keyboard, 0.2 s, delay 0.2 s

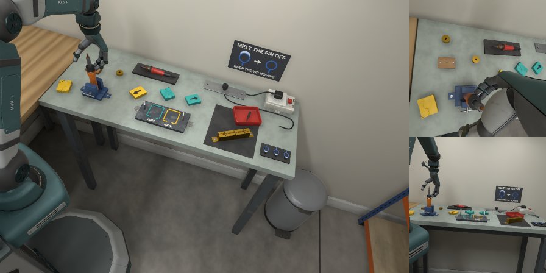R -335 704 830, -51 80 -32, 68 60 42, 67, tips 15 6 124, 24 88 125, 7 87 126. Base. Camera 860, 11 79 60, 99 -14 0

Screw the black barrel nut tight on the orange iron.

> d3 s1 q25 x1
